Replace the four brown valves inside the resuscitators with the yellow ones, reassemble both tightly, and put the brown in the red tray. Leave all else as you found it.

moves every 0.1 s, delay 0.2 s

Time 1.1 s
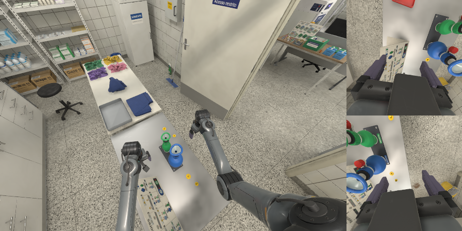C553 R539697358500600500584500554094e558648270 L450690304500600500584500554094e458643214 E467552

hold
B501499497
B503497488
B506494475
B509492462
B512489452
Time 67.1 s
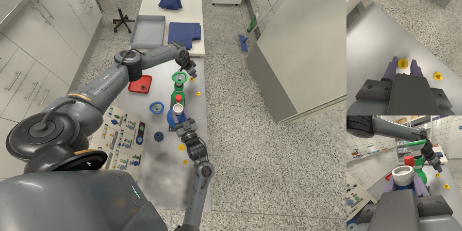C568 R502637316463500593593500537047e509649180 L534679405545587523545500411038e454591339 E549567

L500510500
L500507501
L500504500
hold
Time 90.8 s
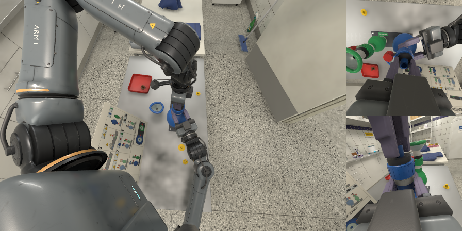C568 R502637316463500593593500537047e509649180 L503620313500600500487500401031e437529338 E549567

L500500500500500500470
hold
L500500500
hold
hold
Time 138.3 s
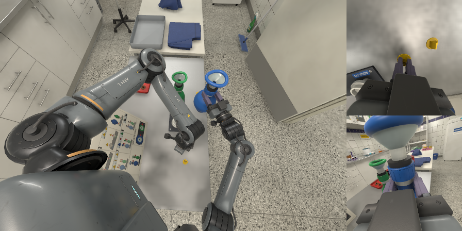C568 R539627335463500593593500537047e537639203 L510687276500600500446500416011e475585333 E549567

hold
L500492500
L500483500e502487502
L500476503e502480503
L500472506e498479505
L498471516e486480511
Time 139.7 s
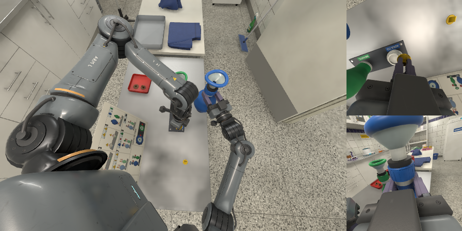C568 R539627335463500593593500537047e538639203 L504663307501600499446500416011e447566345 E549567

L500518507501500500500
L500515502
L500508500
L500503500
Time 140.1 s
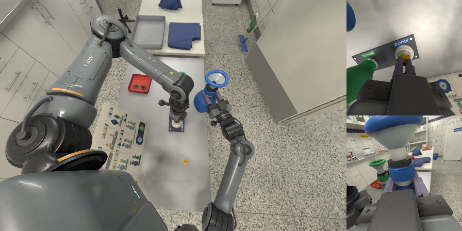C568 R539627335463500593593500537047e537639203 L503669313500600500446500416011e446568345 E549567

hold
hold
L500500500
hold
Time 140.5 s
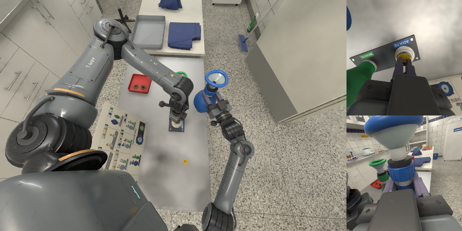C568 R539627335463500593593500537047e537639203 L503671313500600500446500416011e446569345 E549567

hold
L499503500
L499507499
L499508499
L500507500
L500506500
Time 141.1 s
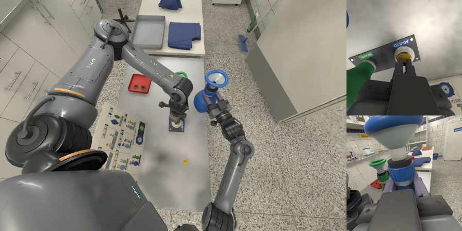C568 R539627335463500593593500537047e537639203 L503673313500600500446500416011e446570345 E549567

L500506500
L500505500
L500504500
L501503501
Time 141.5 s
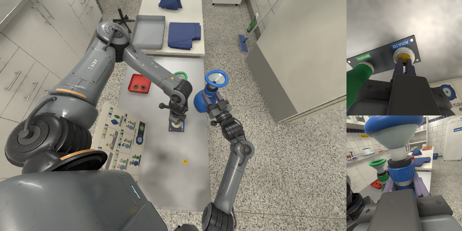C568 R539627335463500593593500537047e537639203 L503676313500600500446500416011e447571345 E549567

L501502501
L500501500
hold
hold
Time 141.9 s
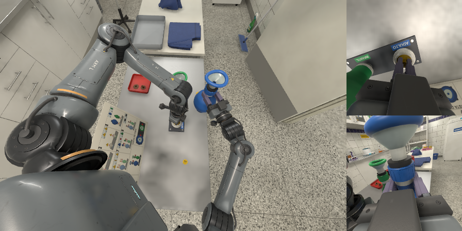C568 R539627335463500593593500537047e537639203 L503677313500600500446500416011e447572345 E549567

hold
L500500501500500500527
hold
hold
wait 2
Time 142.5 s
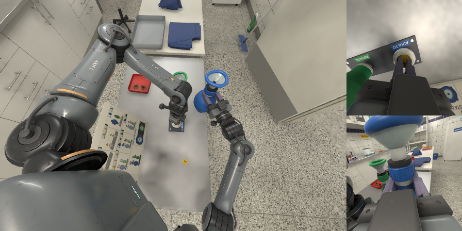C568 R539627335463500593593500537047e537639203 L503677313500600500446500416018e447572345 E549567

hold
L501495500500500500540
L501486500500500500540
L497478502499500499540
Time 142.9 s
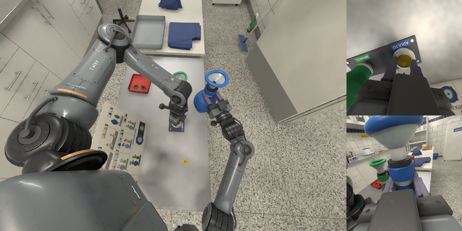C568 R539627335463500593593500537047e537639203 L503677313500600500446500416045e447572345 E549567

L492474505498500497528
L482471510496500495500
L472470516494500492500
L464470520493500489500
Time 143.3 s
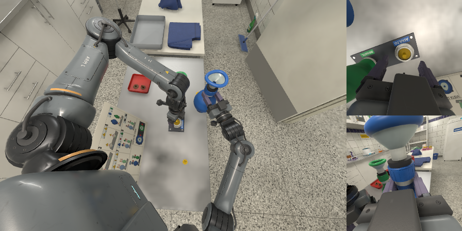C568 R539627335463500593593500537047e537639203 L500667314503600498446500416091e441568346 E549567

L461472521493500489500
L467478518494500491500
L479487512496500495500
L490494507498500498500
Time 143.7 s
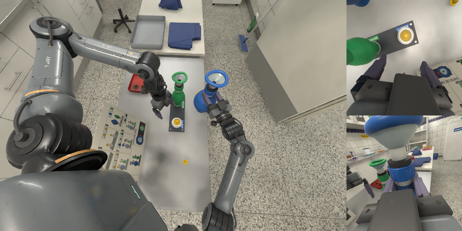C568 R539627335463500593593500537047e538639203 L485654323519598488446500416094e407565341 E549567

L497498503
hold
hold
hold
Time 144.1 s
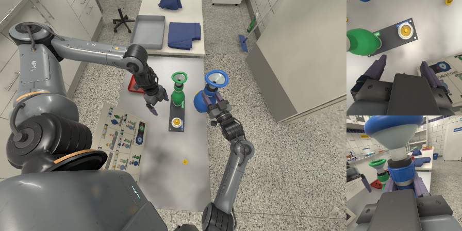C568 R539627335463500593593500537047e538639203 L481652325522597486446500416094e395566336 E549567

hold
R488497491
R474494482
R461493477
R454491476
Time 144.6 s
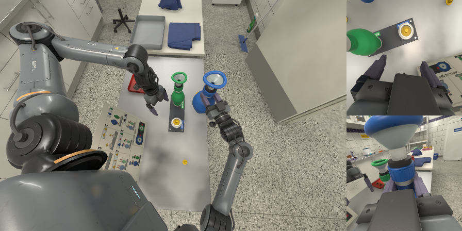C568 R536626333463500593593500537047e536641201 L481652325522597486446500416094e394566336 E549567

R451489477
R451490479
R456497481e466507480
R462505484e470505481
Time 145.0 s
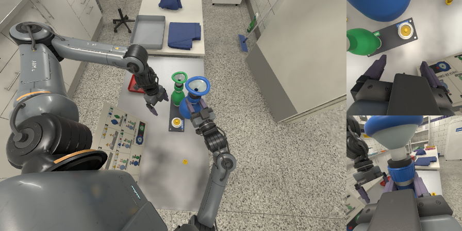C568 R516622322463500593593500537047e523647191 L481652325522597486446500416094e395566336 E549567

R475514490e481503484
R488519495e490501488
R496517498e496500493
R500510500
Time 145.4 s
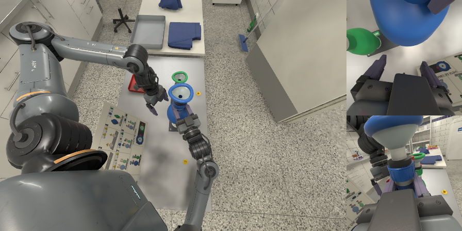C568 R502626316463500593593500537047e511649183 L480652325522597486446500416094e395566336 E549567

hold
hold
R500499500
hold
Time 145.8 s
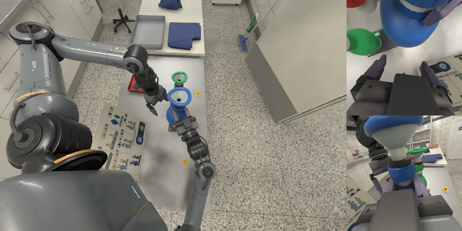C568 R502630316463500593593500537047e510649181 L481652325522597486446500416094e395566336 E549567

hold
R500505500
R501510500499500499500
R501511500
R500509501
R499508501
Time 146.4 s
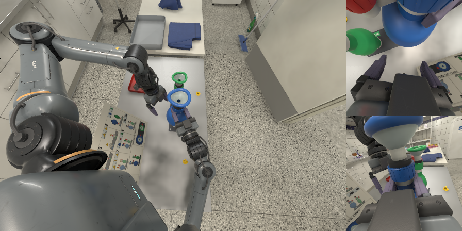C568 R502633316463501593593500537047e510649180 L481652325522597486446500416094e395566336 E549567

R500507500
R501507499500500500500
R501508499499500500500
R501509499498500499500
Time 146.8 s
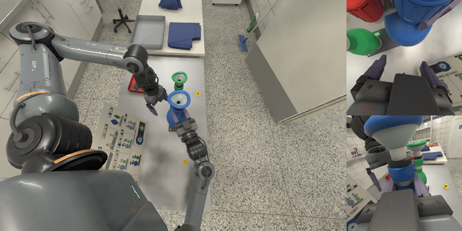C568 R502636316463501593593500537047e510649180 L481652325522597486446500416094e395566336 E549567

R501512498497500499500
R501514497
R501516496496500498500
hold
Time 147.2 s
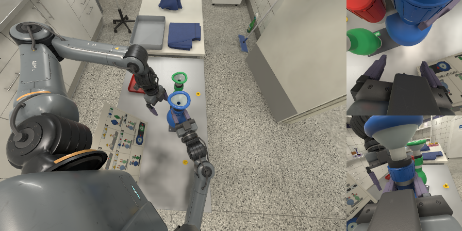C568 R502637316463501593593500537047e510649179 L481652325522597486446500416094e395566336 E549567

hold
R502512497497500499500
R501508498498500499500
R500504500499500499500
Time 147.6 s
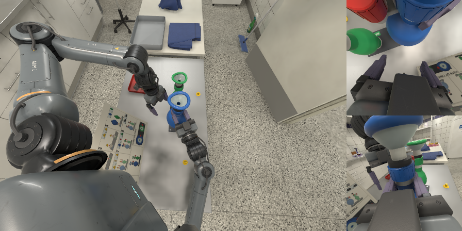C568 R502637316462501593593500538047e510649179 L481652325522597486446500416094e395566336 E549567

R500500501500500500500
R500497501
R500494500
R500491500
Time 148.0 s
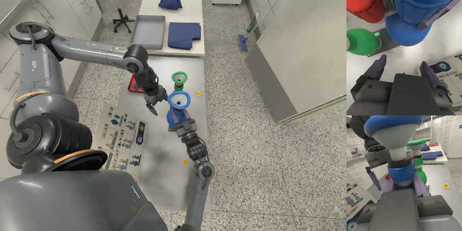C568 R502637316462501593593500538047e510649179 L481652325522597486446500416094e395566336 E549567

R500492501
R500495501
hold
hold
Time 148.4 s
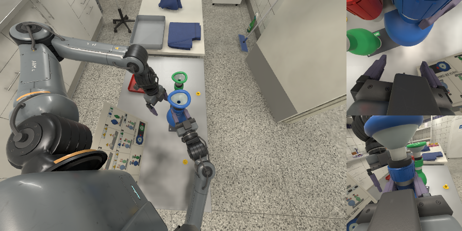C568 R502634316462501593593500538047e511649180 L481652325522597486446500416094e395566336 E549567

R500499500
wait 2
R500502500
R500505500
R500506500
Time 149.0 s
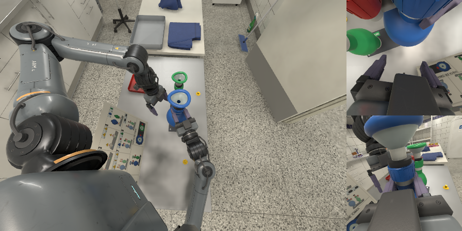C568 R502634316462501593593500538047e511649180 L481652325522597486446500416094e395566336 E549567

R501505500
R501504500
R500504500500500500527
hold
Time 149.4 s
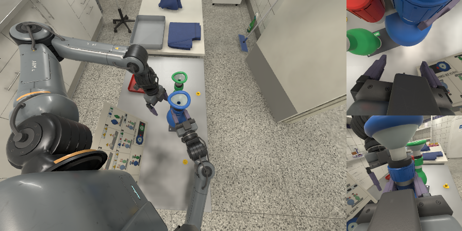C568 R502637316462501593593500538047e511649179 L481652325522597486446500416094e395566336 E549567

hold
hold
hold
hold
hold
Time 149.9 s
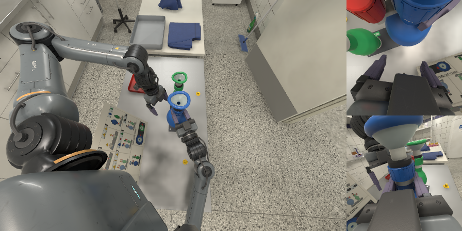C568 R502637316462501593593500538055e511649179 L481652325522597486446500416094e395566336 E549567

hold
R501500499
R503500493
R506500486
R508501479e499502483
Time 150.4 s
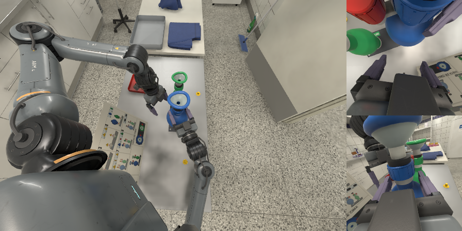C568 R502638316462501593593500538074e511649179 L481652325522597486446500416094e395566336 E549567

R509499475
R511499470
R513498468
R512498473
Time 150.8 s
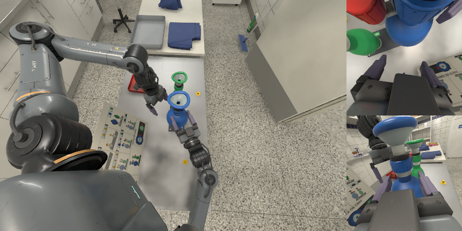C568 R506637306463501593593500537074e511650169 L481652325522597486446500416094e395566336 E549567

R507499481
R503499491
hold
R500500501
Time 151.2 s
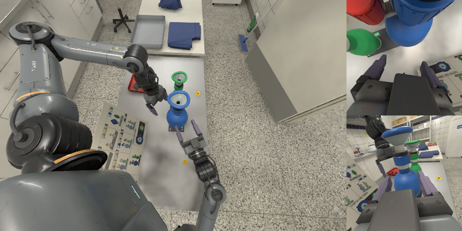C568 R510637296463501593593500537074e513650161 L481652325522597486446500416094e395566336 E549567

hold
hold
hold
R508499508499498499492 L506474497494497500500
R517498518498496499500 L512449494488494501500
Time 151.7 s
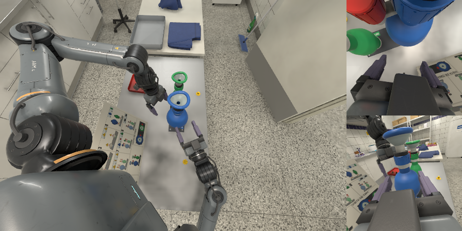C568 R510637295462501593593500538074e513650161 L481652325522597486446500416094e395566336 E549567

R526496527497494498500 L513441496487494502500e506483503
R529497531496491497500 L510443495487494503500e510483503
R531497533496489497500 L508443494488493505500
R532497534496489498500 L507444495489492506500
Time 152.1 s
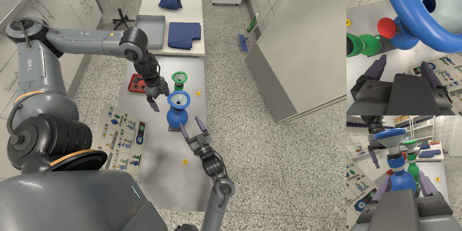C568 R516636302457504590590500543074e523650170 L484635323522594475451488413094e396562337 E549567

R531496531495490498500 L509446498492491507500e518473504
R527497527496492498500 L511450501494491508500e521462502
R520498520497495498500 L519458510499489510500e532451500
R512499513498497499500 L530467520505488512500e546446498
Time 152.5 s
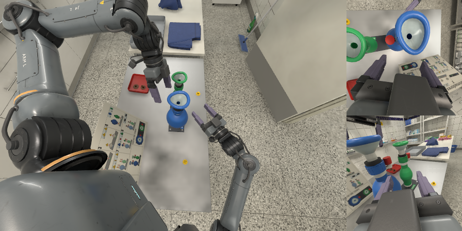C568 R530635316444511582582500557066e545641191 L487611322518591463464471411094e402553339 E549567

R506499506 L538484527511490511500e555447494
R503500502 L542504532516493509500e559453489
L543520534518497507500e560464487
L543529533519500505500e560481489
